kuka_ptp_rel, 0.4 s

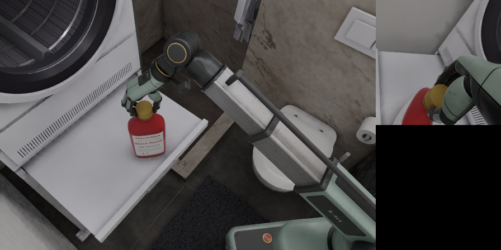R joints -49 115 162 145 25 -89 -39, 442 587 253, -2 -3 -100, -6 100 -3, 38, tips 15 22 124, 22 74 125, 4 76 125, -12 69 122. Torso joints 520. Camera -44 553 951, 52 -10 -85, -12 -99 4

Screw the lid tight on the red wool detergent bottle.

PTP_REL {A1 -5.06, A2 0.96, A3 -12.4, A4 -12.0, A5 -21.06, A6 5.68, A7 34.68}
GRIP(23.7)
